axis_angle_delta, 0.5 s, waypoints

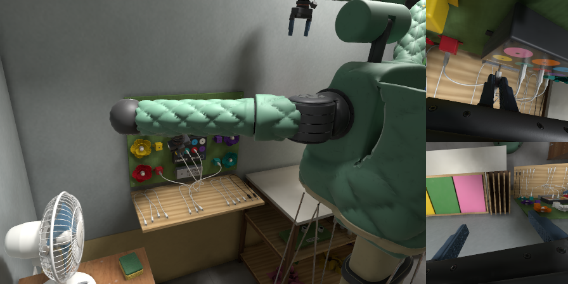R 659 -337 884, 0 0 -100, 0 100 0, 110. L 844 248 242, 40 -30 -87, -16 -95 26, 10. Base. Camera -402 910 906, 76 -53 -38, -56 -83 5

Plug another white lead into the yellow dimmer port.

right position: 0.0 0.0 0.0; rotation: 0.66 0.70 0.26 0.1
left position: -0.1 -0.2 0.0; rotation: -0.05 0.83 0.56 0.1; gripper: 0.0
base: 0.0 -0.1 0.0
